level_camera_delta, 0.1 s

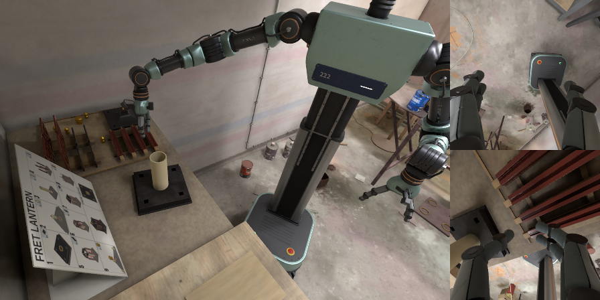R -272 707 858, 3 97 -23, -7 23 97, 35, tips 0 -27 145, 12 26 146, -12 26 147. L 643 683 529, 0 100 0, -89 0 46, 126, tips 0 75 145, 12 -74 147, -12 -74 147. Base. Camera 1669, 7 67 74, 99 -11 0

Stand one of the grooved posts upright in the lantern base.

R498517531496549488499t500500500i500499499m500500499 L500500500 B500500500
